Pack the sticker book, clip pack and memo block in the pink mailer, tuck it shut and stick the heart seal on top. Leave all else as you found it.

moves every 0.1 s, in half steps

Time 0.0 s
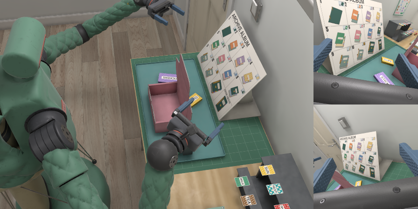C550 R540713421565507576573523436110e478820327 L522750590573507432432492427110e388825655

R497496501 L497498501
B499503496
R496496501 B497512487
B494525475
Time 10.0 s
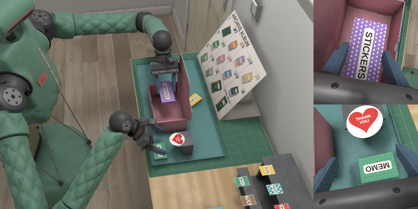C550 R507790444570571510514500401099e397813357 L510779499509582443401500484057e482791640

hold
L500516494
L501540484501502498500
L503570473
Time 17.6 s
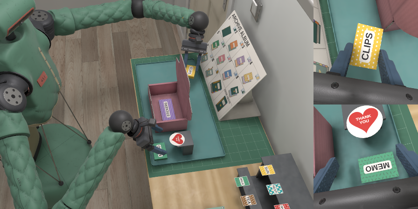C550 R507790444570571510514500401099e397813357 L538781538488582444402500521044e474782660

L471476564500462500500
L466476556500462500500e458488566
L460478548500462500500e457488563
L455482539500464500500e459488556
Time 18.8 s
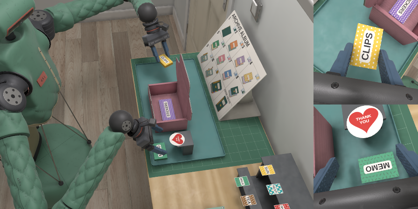C550 R507790444570571510514500401099e397814357 L507774545534582454420500440044e457772685

L474500442500462500500
L483500435500462500500
L489502428500462500500e562482418
Re505504504 L493504423498462499500
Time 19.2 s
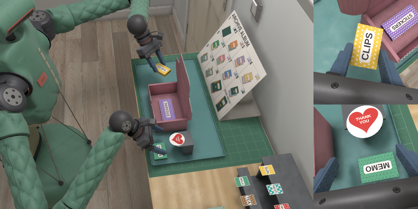C550 R507791444570571510514500401099e397814357 L504776530546582466440500420044e469768671

L497504425498462499500
L499502423500462500500
L497506423500462500500
L499504423500462500500
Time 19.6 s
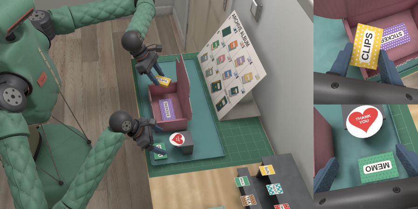C550 R507790444570571510514500401099e397813357 L504777513553582480465500406044e481764648

L497502423500462500500
L497502425499462497500e533452388
L495504428499464497500e522422402
L496500444500472500500e511420419
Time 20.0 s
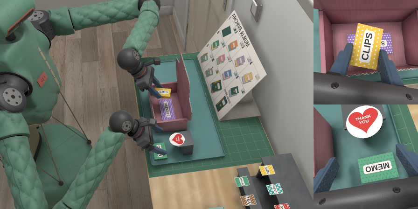C550 R507790444570571510514500401099e397813357 L504779497557582495491500400044e488753625

L497500461500480500500e505436444
L500498483498490499500e500464470
Le500492489
hold
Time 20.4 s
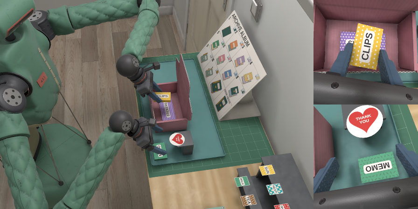C550 R507790444570571510514500401099e398814357 L504779493558582499498500400044e488744618

L497496501
L496496499500500500500
hold
L501506503
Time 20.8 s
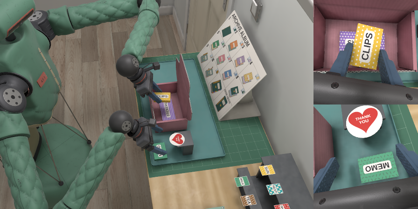C550 R507790444570571510514500401099e397814357 L504779493557582499498500400044e488744618

L508522503
L516546501
L527572501
L528574504
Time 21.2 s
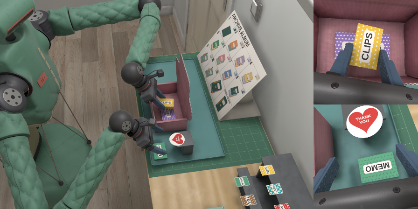C550 R507790444570571510514500401099e398814357 L509791493557582499498500400044e489750618

L520554503
L510530501500500500515
L502510501
hold
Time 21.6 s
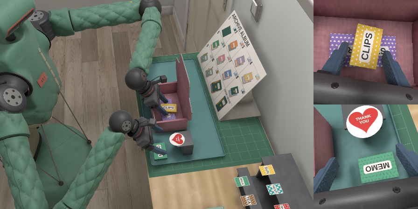C550 R507790444570571510514500401099e397814357 L511797493557582499498500400059e489755619

hold
hold
hold
R491508495500498500490 L493480502498506499500
R484520486 L487462502499514497500
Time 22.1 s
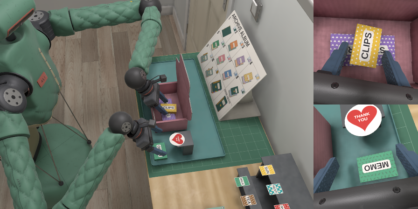C550 R506792443570571510515500401099e396814356 L510795493557582497495500400059e489754619

R481526481 L480438504497526497500
R488526485498498499500 L478424509497534497477e488472540
R498530493 L483422519497536497500e484472558
R506532500500498500482 L491424531495538496500
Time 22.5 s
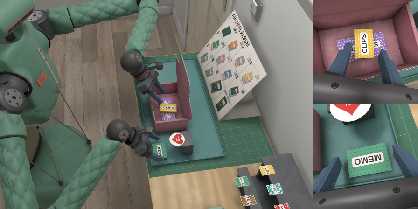C550 R504799440570571511516499401078e388813353 L506780495557580481471498404037e486748629

R506520502 L502434543495538496500
R501508503 L509438552497538497500
L513442555497538497500
R499506502499502502496 L513442555497538497500
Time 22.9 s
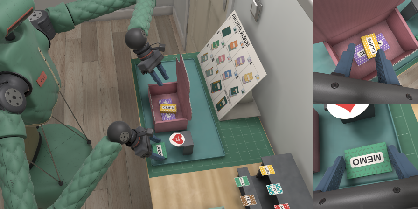C550 R505799440570570511516500401074e387814353 L508767506551578463445497417036e480747647

L511446555497538497500
L511448553498538495500
L511450553496538494500
L511456548497538497500e469518557
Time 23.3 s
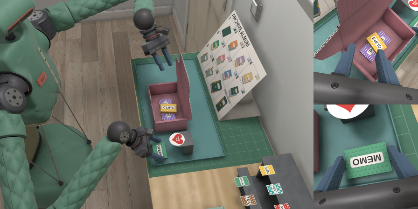C550 R505799440570570511516500401074e386814353 L511757517541575448424497435036e472750663

L515460543497538497500e474516544
L518464534497538497500
L525474526497538497500
L529476521495538496500
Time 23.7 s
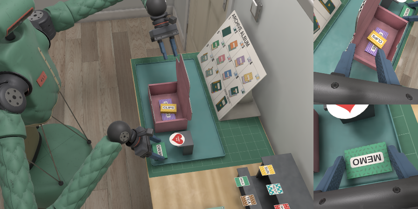C550 R505800440570570511516500401074e386814353 L516750523526573437409498459036e468753671

L531482515495536496500
L530484512497536497500
L525486507497530497500
L518492504499520497500
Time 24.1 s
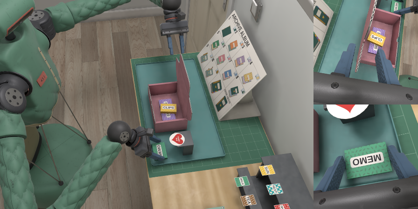C550 R505800440570570511516500401074e386814353 L522748525512571430402499482036e469759670

L508494503499510497500
hold
L499498502
hold
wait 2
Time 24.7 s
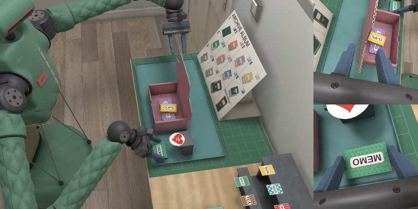C550 R505800440570570511516500401074e386814353 L523747525511570430401500485036e470760669

R493486502499498502500
R484464503
R479428512500496500500
R477406524500494500500
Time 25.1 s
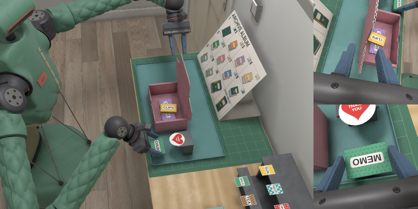C550 R502790442570571513518500402074e389811353 L523747525511570430401500485036e470760669

R484412545500492500500
R494436566500490500500
R505466589500490500500
R510486605500492500500
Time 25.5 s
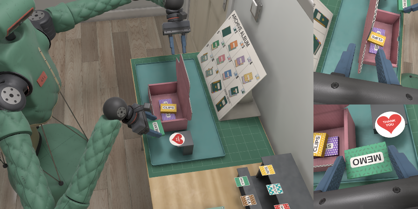C550 R502779457568571517524500403074e405810359 L523747525511570430401500485036e470760669

R512496612500492500500
R510494611501492498500
R510494611501492498500
R511494610500492500500
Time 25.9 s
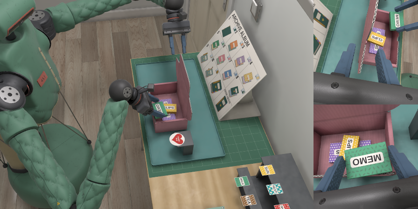C550 R504779480568571521530500405074e426814375 L523747525511570430401500485036e470759669

R508496586500494500500
R505496559501496498500
R500496530
R499496508
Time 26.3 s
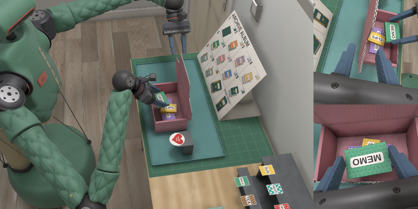C550 R506778491567570523532500405074e437815384 L523747526511570430401500485036e470759669

hold
hold
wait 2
R504510501
R511526504
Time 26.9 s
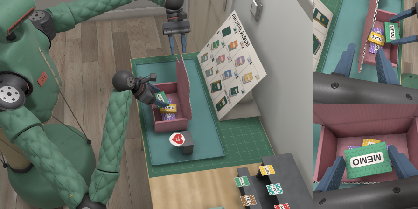C550 R506779491567570523532500405074e437816385 L523747526511570430401500485036e469759669

R523550508499498502500
R528562510
R525554509500500500500
R515534505501500498515
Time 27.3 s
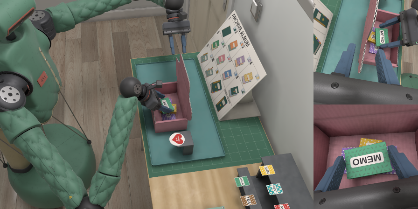C550 R512791493566571523533500406074e434821385 L523748526511570430401500485036e470760669

R508514503
R500504500500500500500
R499502502
hold
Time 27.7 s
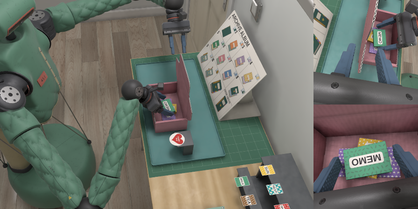C550 R513794493567571523533500406089e433823385 L523747526511570430401500485036e470760669

hold
hold
R489476496500498500500
R480454491500492500463
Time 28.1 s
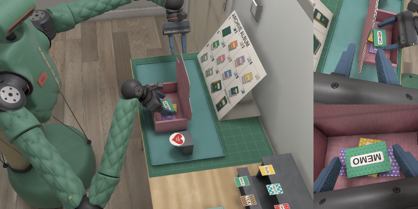C550 R512791493566571524534500406089e433822385 L523747526511570430401500485036e470759669

R476432472503482499500
R477422450503472497500
R491428429505464498500
R507446420505462498500
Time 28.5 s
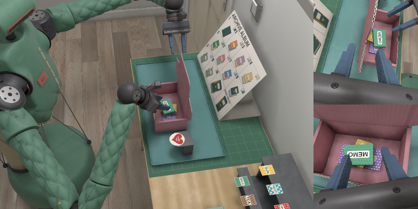C550 R509777481560569540554502416052e427815375 L523747526511570430401500485036e470759669

R515458414505460498500
R518462417505460498500e456498468
R526462420505460498500
R534466427505462498500
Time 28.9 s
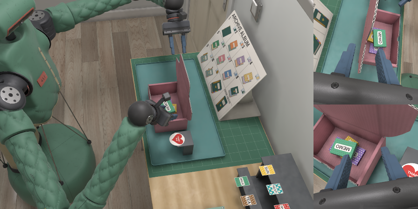C550 R514769464547566558576503435052e417812367 L523747525511570430401500485036e469760669

R543466437505462498500
R556468443504460495500
R571470455504460495500
R583474463503462497500
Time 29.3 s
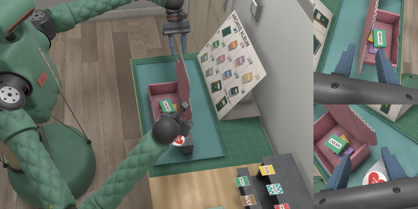C550 R528763451529563572592503460052e423810370 L523747525511570430401500485036e469760669

R590480478503460497500
R584488495503462497500e593482575
R570498512503462497500
R550508526503462497500
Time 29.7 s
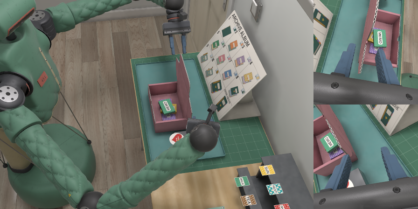C550 R544762450508560580599503488052e440805383 L523748525511570430401500485036e470759669

R529520538503462497500e556488558
R513526547503464497500e538482537
R502526543503470497500e524486523
R496518535503478497500e519488517
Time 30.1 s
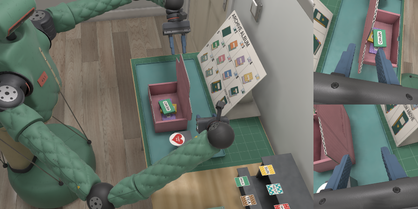C550 R547768459489558581599500513052e448802390 L523747525511570430401500485036e469759669

R495510521
hold
hold
hold
L499506491500500500490
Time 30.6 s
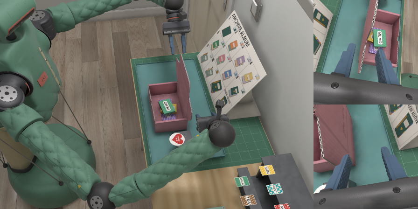C550 R547769461487557581599500515052e449802391 L523747526511570430401500485036e469759669

L500518481
L504534465
L505544455
L504546451
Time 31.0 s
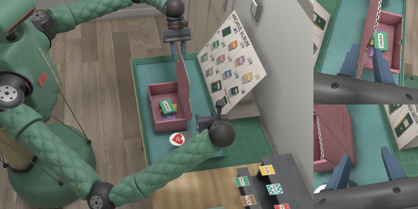C550 R547769461487557581599500515052e449802391 L524754519511570430401500485026e472762665

L505542455
L503532467
L502524477
L500510489
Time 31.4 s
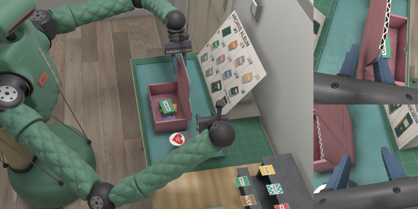C550 R547769461487557581599500515052e449802391 L525762511511571430401500485026e475765660

hold
hold
L499496502502500501474
hold
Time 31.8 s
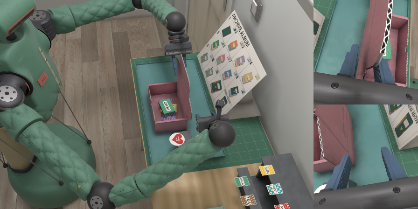C550 R547769461487557581599500515052e449802391 L525763510511571430401500485020e476765659

L497498501
hold
R497496503
R482498502
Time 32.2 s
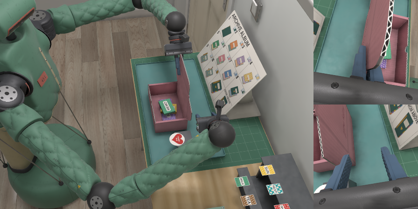C550 R547769461487557581599500515052e449802391 L525763510511571431401500485003e476765659

R466498501
R449498501
R441496505
R441496518
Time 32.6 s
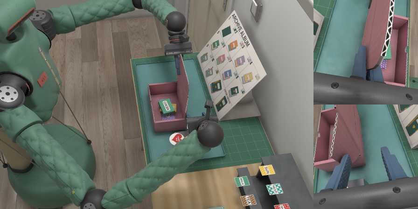C550 R536769461488557581599500515052e443805386 L525763510510571430401500486003e476765659

R447496530
R458496547
R470496555
R481498561
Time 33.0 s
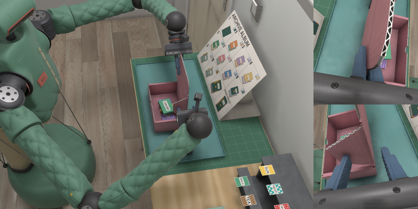C550 R529769470487557581599500515052e440808384 L525763510510571430401499485003e476766659

R492498561
R500498555
R507496541500500500500
R504496525 L497498501
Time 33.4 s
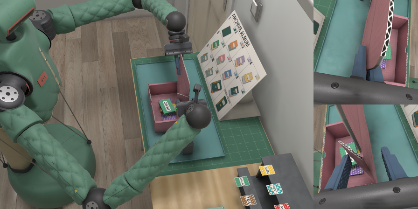C550 R529769480487557581599500516052e444809389 L525763510511571431401500485003e476765659

hold
hold
R498496499500500500460
R499496502500500500460
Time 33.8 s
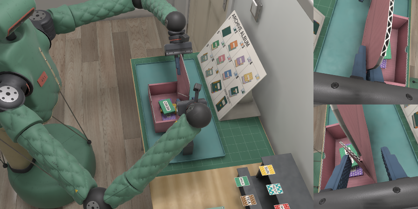C550 R529769480487557581599500516050e444809389 L525763510511571431401500484003e476765659

R499496502500500500460
R499498502500500500467
hold
hold
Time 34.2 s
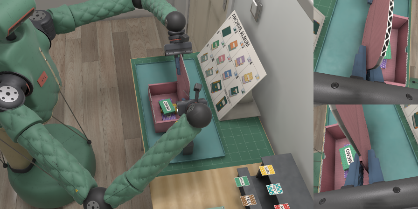C550 R529769480487557581599500516008e444809389 L525763510511571431401500484003e476765659

hold
hold
hold
R497496501498502499497
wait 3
L497498501500498500527
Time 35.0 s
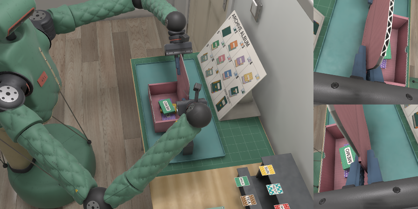C550 R529769480487558581599500516007e444809389 L525763510510571430401500485003e476765659

hold
R499498502500502500500
L499498502499500497500
L499496502e503500499
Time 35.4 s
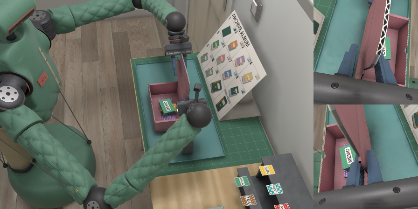C550 R529769480487557581599500516007e444809389 L525763510511571430401500484030e476765659

Le501500496
L496496511
L493500527
L489502549
